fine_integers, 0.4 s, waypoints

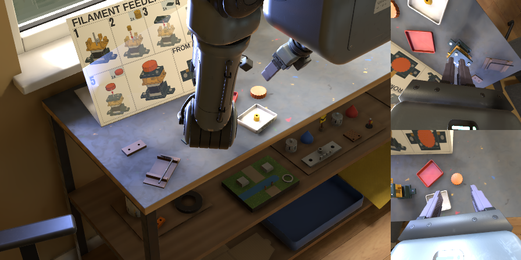R 389 -215 125, 53 5 -85, 9 -100 0, 67. L 410 5 124, 12 0 -99, -49 87 -5, 13. Base. Camera -629 799 1148, 61 -44 -66, -60 -80 -2
38910,-21531,12501,-29919,-1342,-8659,6748,40956,452,12437,-7651,29289,-377,1302,0,0,0

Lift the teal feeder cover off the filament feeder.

38929,-21525,12517,-29923,-1341,-8662,6748,41373,814,12542,4658,28729,577,5302,-8,14,-1
